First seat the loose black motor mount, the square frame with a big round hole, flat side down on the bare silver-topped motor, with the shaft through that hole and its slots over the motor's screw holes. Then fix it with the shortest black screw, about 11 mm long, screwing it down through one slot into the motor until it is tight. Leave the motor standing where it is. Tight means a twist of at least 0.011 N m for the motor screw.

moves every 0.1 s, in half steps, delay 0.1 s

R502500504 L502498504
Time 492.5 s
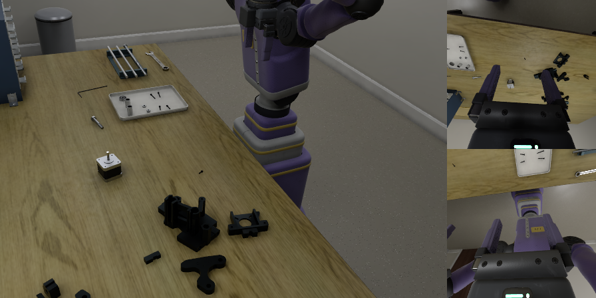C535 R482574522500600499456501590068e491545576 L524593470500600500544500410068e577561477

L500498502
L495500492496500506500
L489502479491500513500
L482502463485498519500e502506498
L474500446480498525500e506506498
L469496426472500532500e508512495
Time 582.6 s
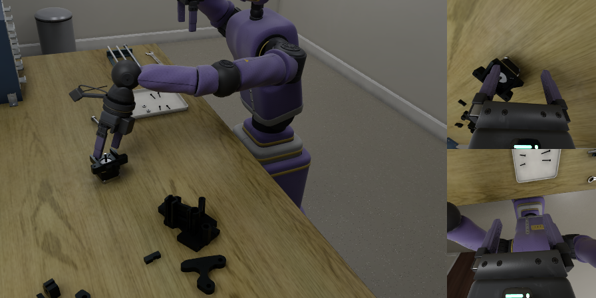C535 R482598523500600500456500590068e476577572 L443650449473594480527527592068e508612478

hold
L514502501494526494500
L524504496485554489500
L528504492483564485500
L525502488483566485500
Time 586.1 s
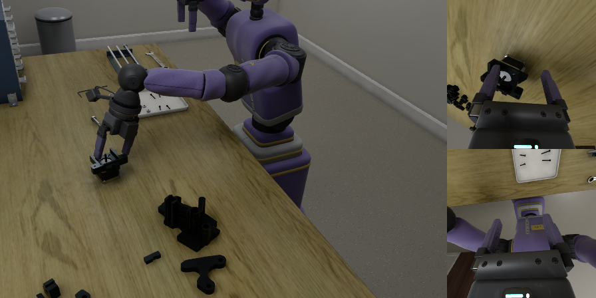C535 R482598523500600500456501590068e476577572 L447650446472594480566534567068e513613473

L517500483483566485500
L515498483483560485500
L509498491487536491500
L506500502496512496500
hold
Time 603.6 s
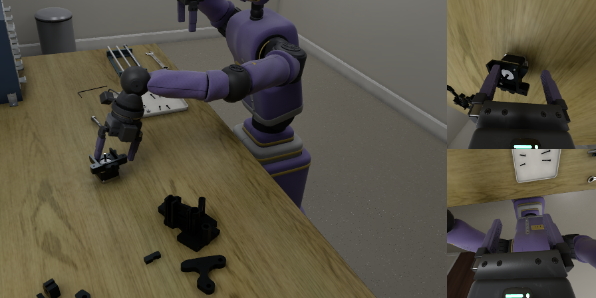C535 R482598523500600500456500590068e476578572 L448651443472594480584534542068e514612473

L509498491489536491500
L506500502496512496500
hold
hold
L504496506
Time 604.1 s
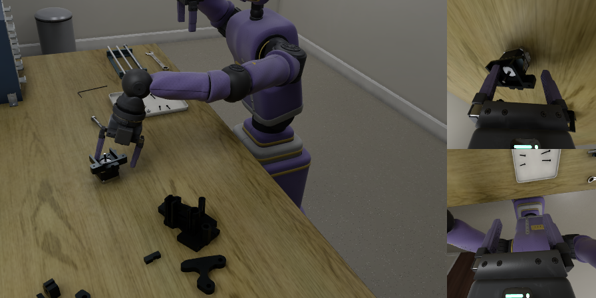C535 R482598523500600500456500590068e476578572 L449650440472594480594530513068e514612473

L504494506
L504492506
L505490508502494500500
L501496518511464507500
L494500530519432515500
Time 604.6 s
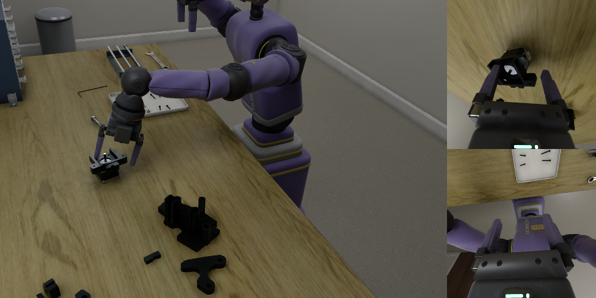C535 R482598523500600500456500590068e476577572 L449649441473594480593530520068e514611473

L490500533523418519500
L484498531523414519500
L480498527523414519500
L479496521521420517500
L491500513513452511500
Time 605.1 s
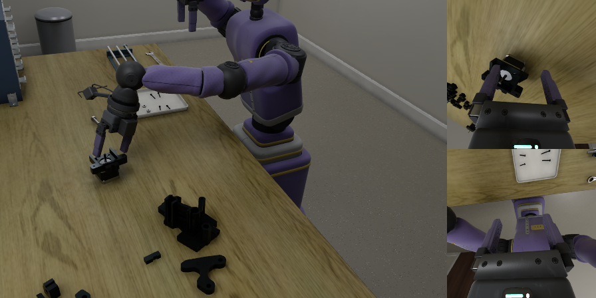C535 R482598523500600500456500590068e476577572 L444649448473594480545530584068e509611478

L501504508504484506500
L504504504
L506504506
hold
L506502506
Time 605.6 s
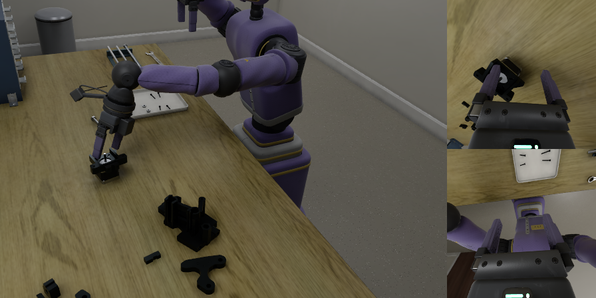C535 R482598523500600500456500590068e476577572 L443650448473594480531528591068e509612477

hold
hold
L514502501493528492500
L524504494485556487500
L525504490483564485500
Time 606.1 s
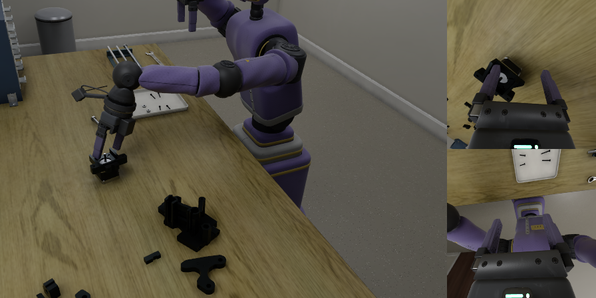C535 R482598523500600500456501590068e476577572 L443650448473594480539530587068e509612477

L523504488481564485500
L521502487481564485500
L519500485483564485500
L517500483483564485500
L515498483483560485500
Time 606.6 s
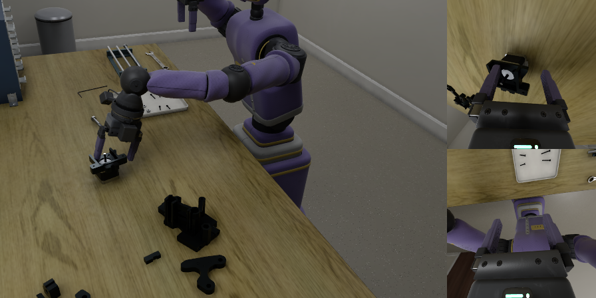C535 R482598523500600500456501590068e476578572 L448650443472594480587533536068e514612473

L509498491489538491500
hold
hold
hold
L504498506
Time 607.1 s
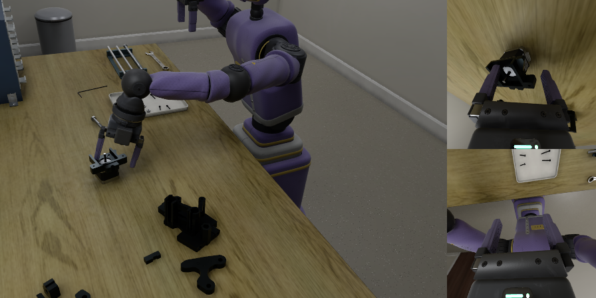C535 R482598523500600500456500590068e476578572 L449650440472594481594530513068e514612473

L504494506
L504492506
L505492508500494500500
L501496518509464507500
L496498530519432515500
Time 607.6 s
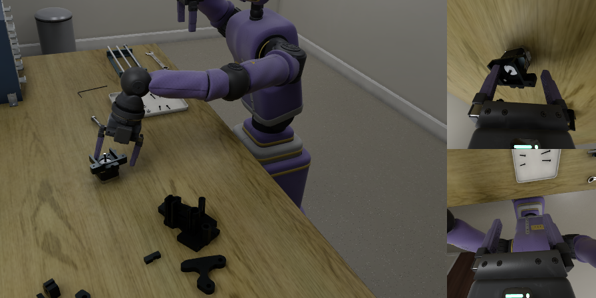C535 R482598523500600500456500590068e476577572 L449649441473594480593531519068e514611473

L488500533523416519500
L484500531523414519500
L482496527523416519500
L479494521523420519500
L489498515515450511500
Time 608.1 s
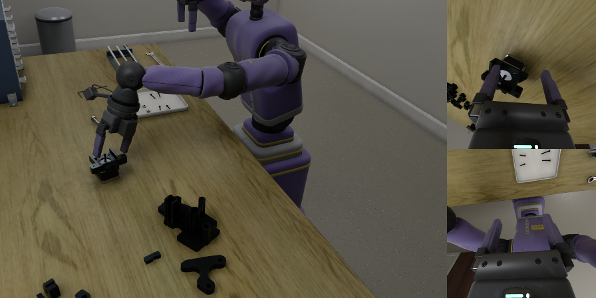C535 R482598523500600500456500590068e476577572 L444649448473594480545531584068e509611478

L501504508504484504500
L506506504
L506506504
hold
hold
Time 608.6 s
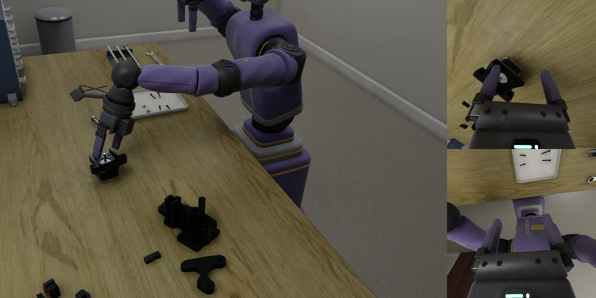C535 R482598523500600500456500590068e476577572 L442650448473594480531528591068e508612478

hold
L516504501491528493500
L524504496485556487500
L526504492483564485500
L523502488483564485500
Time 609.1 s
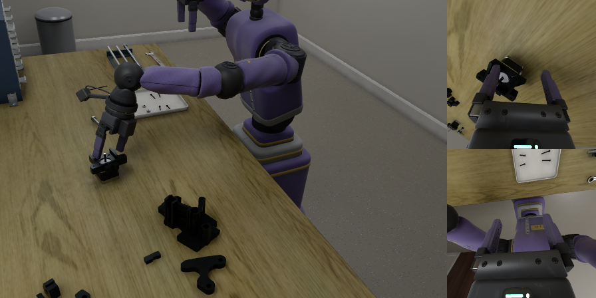C535 R482598522500600500456500590068e476578572 L445650447473594480555532577068e512612475

L523502486481566485500
L521502485481566485500
L517500483483564485500
L513498485483558485500
L509500491489536491500
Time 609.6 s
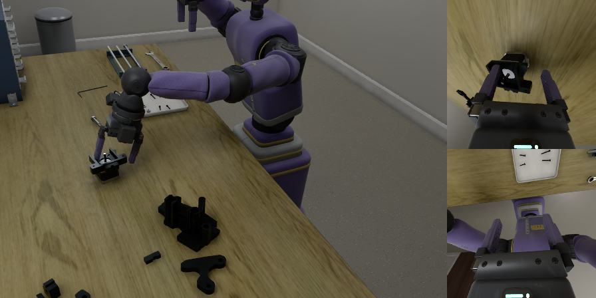C535 R482598523500600500456501590068e476578572 L449650441472594480592532524068e514612473

hold
L506500504500502498500
hold
hold
L504498506
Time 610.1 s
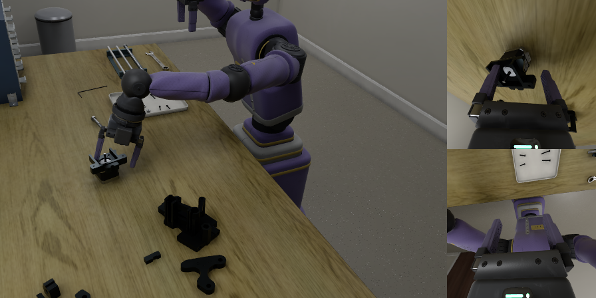C535 R482598523500600500456501590068e476578572 L449650440472594481594530513068e514612473

L504494506
L504492506
L505492508500494502500
L501494518509464507500
L494500530519430515500
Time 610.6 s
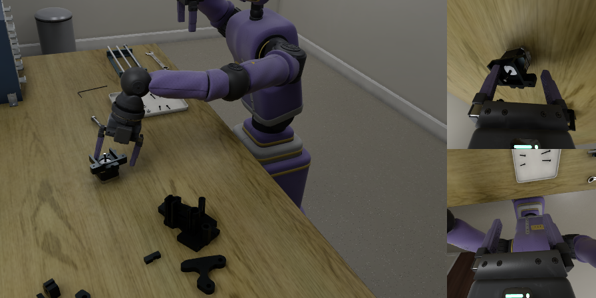C535 R482598522500600500456500590068e476577572 L449649440473594480594530515068e514611473

L488500535523416519500
L486498531523416519500
L480496527525414518500
L479496521523420519500
L489500515513450511500
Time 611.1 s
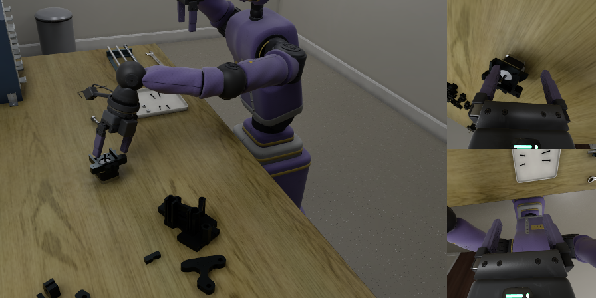C535 R482598523500600500456500590068e476577572 L444649448473594480545530584068e509611477

L501504508
L506506504
L506504504
hold
L506502506
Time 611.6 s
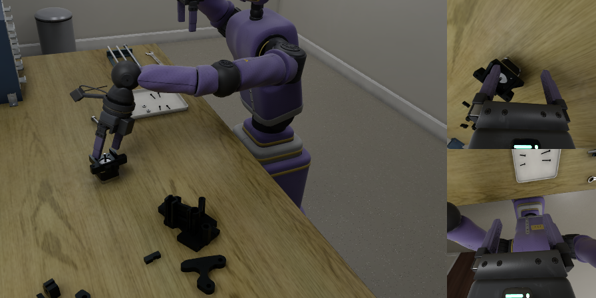C535 R482598523500600500456500590068e476577572 L442650448473594480532528591068e508612478

hold
hold
L516502501494528494500
L524504494485554489500
L525502490483562485500
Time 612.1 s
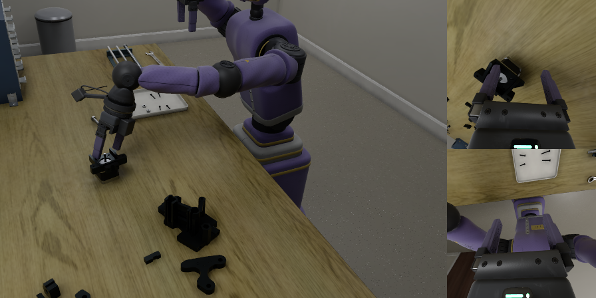C535 R482598523500600500456501590068e476577572 L443650448473594480540530587068e510612477

L523502488483564485500
L521502487483566485500
L519500485481564485500
L517500483481564485500
L513498483483560485500
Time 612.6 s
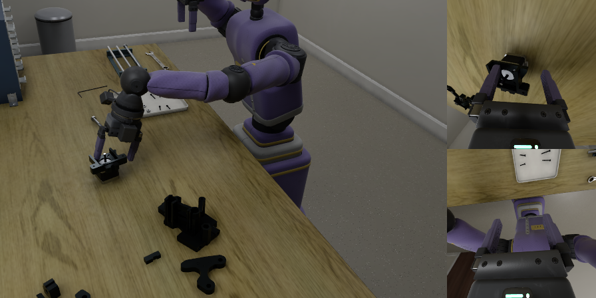C535 R482598523500600500456501590068e476578572 L448651443472594480587533536068e514612473

L509498491489536491500
L506500502
hold
hold
L504498506
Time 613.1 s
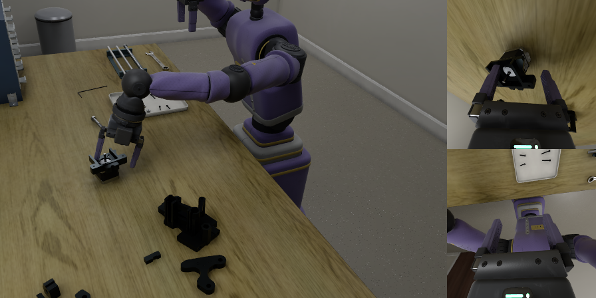C535 R482598523500600500456500590068e476578572 L449650440472594480594530513068e514612473

L504494506
L504492506
L505490508502494500500
L501494518511464507500
L494500528519432515500
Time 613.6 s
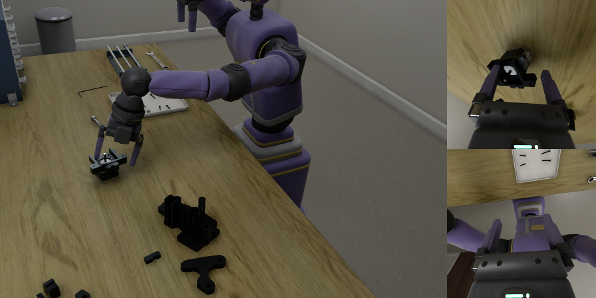C535 R482598523500600500456500590068e476577572 L449649441473594481593530519068e513611473

L488502533523418519500
L484498533523414519500
L482496527523414519500
L479496521521420517500
L489500515513450511500
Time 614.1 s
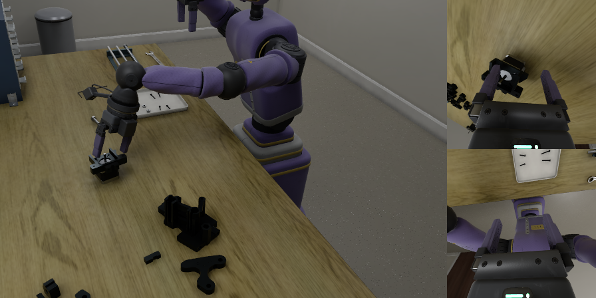C535 R482598523500600500456500590068e476577572 L445649447473594480552531580068e510612476

L501504508
L506504504
L506504506
L504502506500500500500
hold
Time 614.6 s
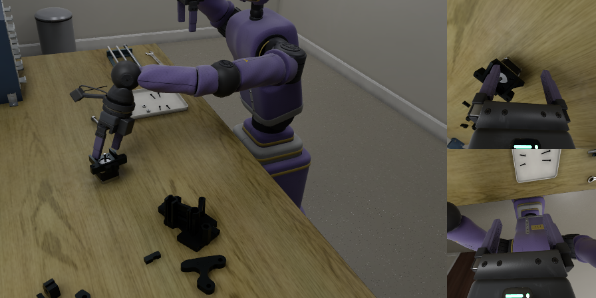C535 R482598522500600500456500590068e476577572 L442650448473594480531529591068e508612478

hold
hold
L516504501494528494500
L524504496485554489500
L526504492483564485500
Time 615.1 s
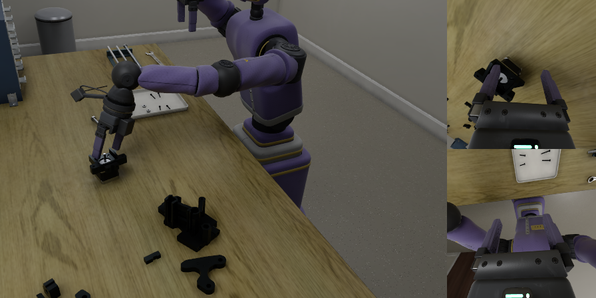C535 R482598523500600500456501590068e476578572 L443650448473594480539530587068e509612477

L525504490483564485500
L523502486483566485500
L519502485483566485500
L517500483481564485500
L515498483483560485500
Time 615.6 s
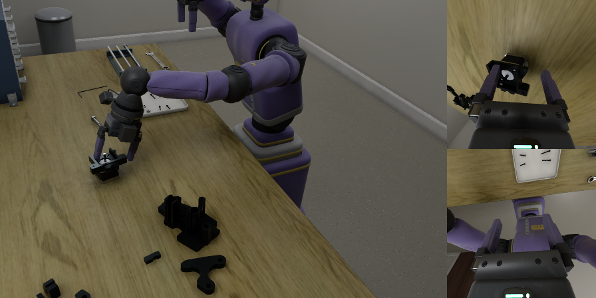C535 R482598523500600500456500590068e476578572 L448651443472594480587534537068e514613473

L509498491489538489500
hold
hold
hold
L506498504
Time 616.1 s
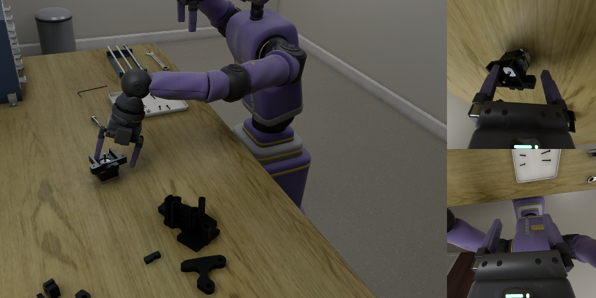C535 R482598523500600500456500590068e476578572 L449650440473594480594530514068e513612473

L506494504
L504492506
L505492508500494502500
L501496518509464509500
L494498530519432515500
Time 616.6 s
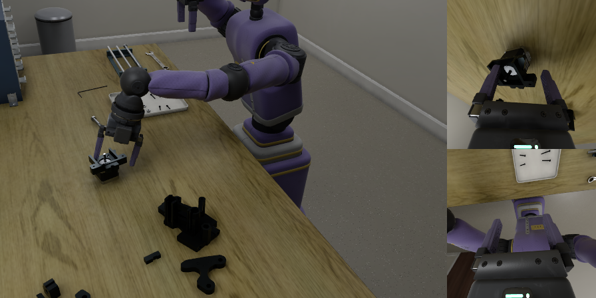C535 R482598523500600500456500590068e476577572 L449649441473594480593531520068e514612473

L488500533523418517500
L484500531523414519500
L482496527525414518500
L481494521523422519500
L489500515513452511500
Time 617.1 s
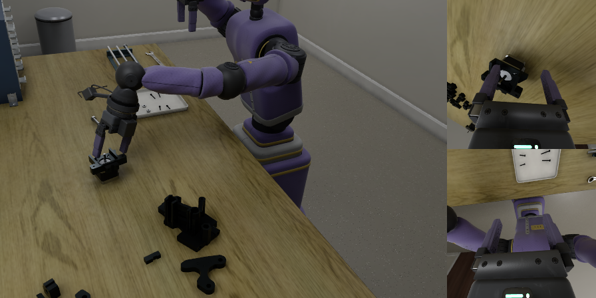C535 R482598523500600500456500590068e476577572 L444649448473594481544530584068e509611478

L501504508504482504500
L506506506
L506504506
hold
hold
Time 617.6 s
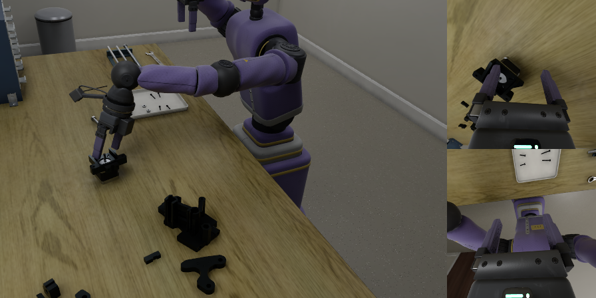C535 R482598523500600500456500590068e476577572 L442650448473594480530528591068e508612478

L516504499491532493500
L526504494483564485500
L529504488481576483500
L525502486481576483500
L523500482479576483500
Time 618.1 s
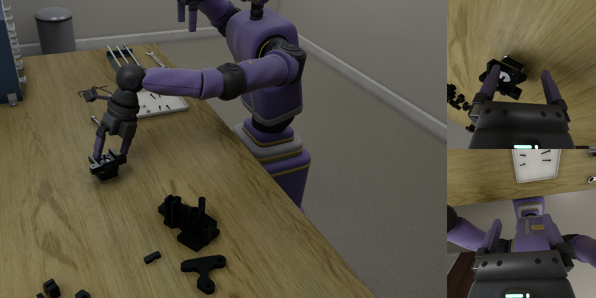C535 R482598522500600500456500590068e476578572 L446651446473594481564533569068e512612475

L519498483479572483500
L511498491487544489500
hold
hold
hold
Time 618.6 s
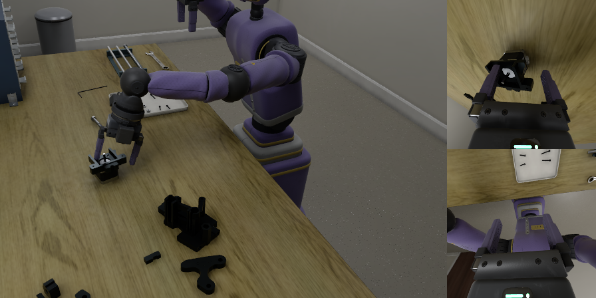C535 R482598523500600500456501590068e476578572 L449650442474594480591531527068e513612473

L504496506
L502492504
L504490502500502500500
L505492508502494502500
L497496520513454509500
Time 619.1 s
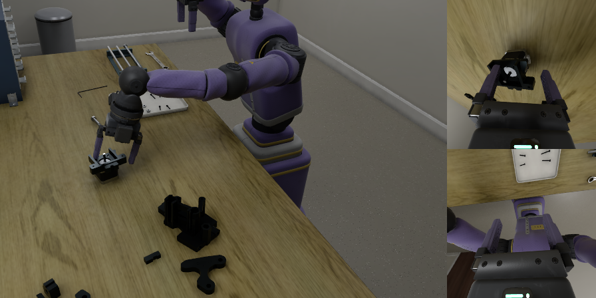C535 R482598523500600500456501590068e476577572 L448649441474595481592531526068e512612474

L488498533523416519500
L480498535528398522500
L478498530525402520500
L487500517515440511500
L501504508506480504500
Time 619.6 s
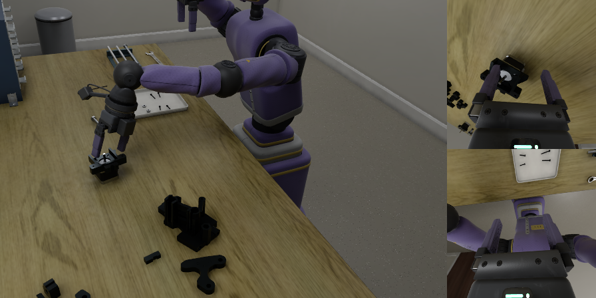C535 R482598523500600500456500590068e476577572 L443649448474595480540529587068e507611479

L506506506
hold
L506502506
hold
hold
L516504501492530495500
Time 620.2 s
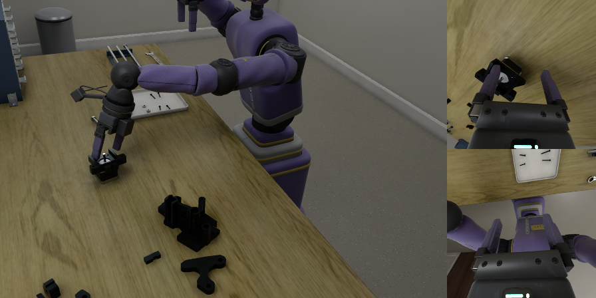C535 R482598523500600500456501590068e476577572 L443650448474595481537528589068e507612479

L526506494483560489500
L527504488481570485500
L525502486481570483500
L521502485481570483500
L519500483483566485500
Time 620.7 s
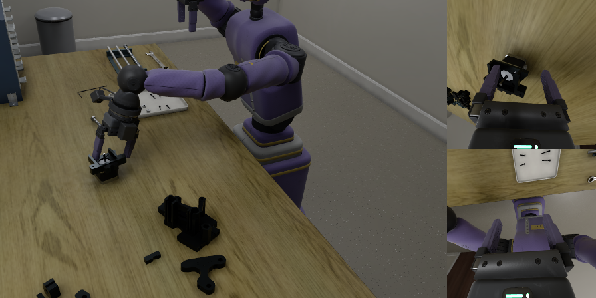C535 R482598523500600500456501590068e476578572 L447650444473594480580533550068e513612474

L513500491489542491500
hold
hold
hold
L504496506
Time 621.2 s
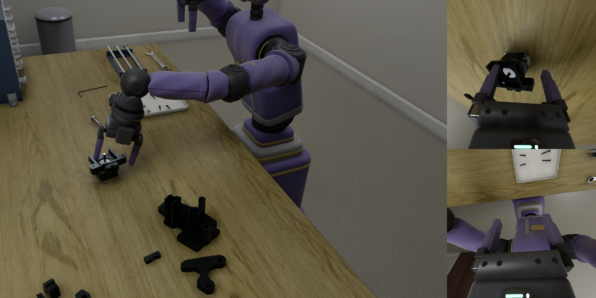C535 R482598523500600500456501590068e476578572 L449650441473594481591532527068e513612473

L504494506
L504492506
L503490508500494500500
L497494520511456509500
L488498533523416519500
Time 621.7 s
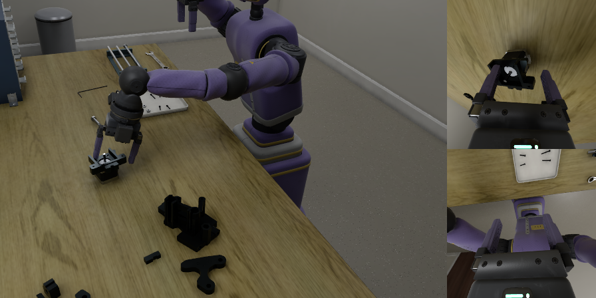C535 R482598522500600500456500590068e476577572 L448649441474595481591531529068e512611475

L480498535527398520500
L478498530527402520500
L487500519517438513500
L501506508
L506506506
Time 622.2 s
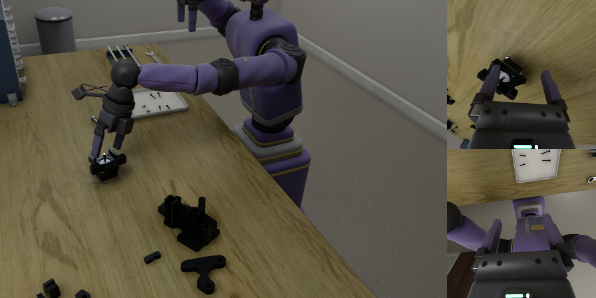C535 R482598523500600500456500590068e476577572 L442649448474595481537528589068e506611480

L506504506
hold
L506502506500500500500
hold
hold
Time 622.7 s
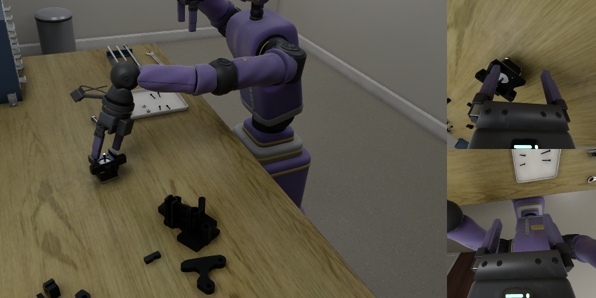C535 R482598523500600500456501590068e476578572 L442650448474594480536529589068e507612480

L516504501492530495500
L526506494485558489500
L527504490483568485500
L525504486481570483500
L523502482481572483500
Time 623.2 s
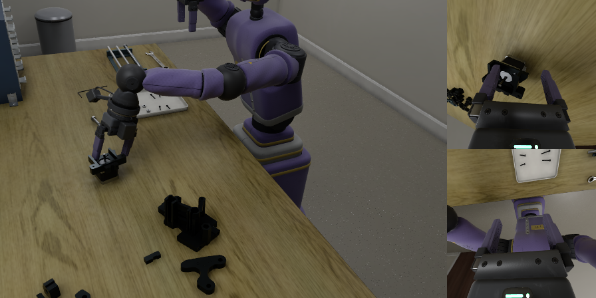C535 R482598523500600500456501590068e476578572 L447650445473594480575533557068e512612474

L519500483483566485500
L513500491489540491500
L508502499496514496500
hold
hold
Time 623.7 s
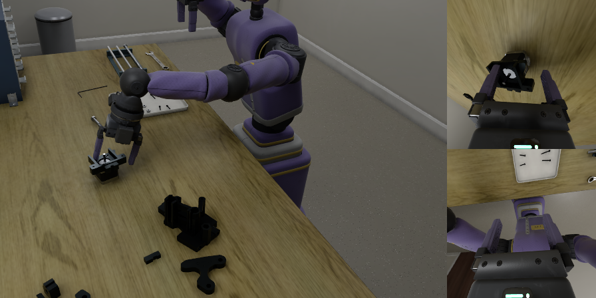C535 R482598523500600500456501590068e476578572 L448650442473594481591532528068e513612474

L506498504500500498500
L506494504
L504490504
L505490508502494502500
L497496522511456509500
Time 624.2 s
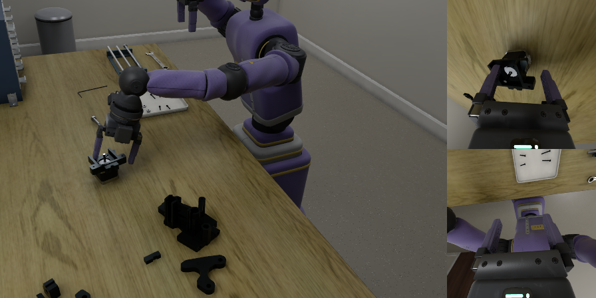C535 R482598522500600500456500590068e476577572 L448649441473595481590531530068e512612474

L488498533523416517500
L480498535527398520500
L478498530525402520500
L487500517517438513500
L501504508
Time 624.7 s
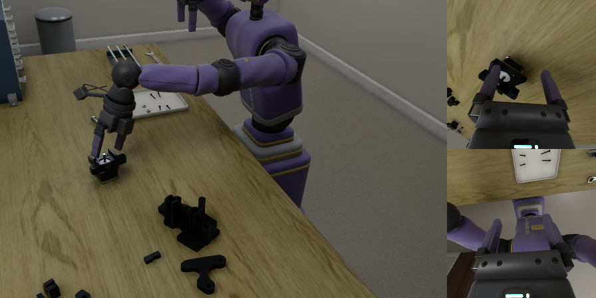C535 R482598523500600500456500590068e476577572 L442649448474595481537528589068e506611480

L506506506
L506504506
hold
L506502506500500500500
hold
hold
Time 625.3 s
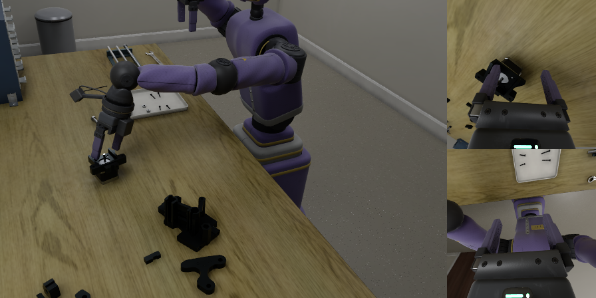C535 R482598523500600500456501590068e476578572 L442650448474595480535528589068e506612480

L516504501492530495500
L526506496485558489500
L527504490483568485500
L525502486481570483500
L521500485481570483500
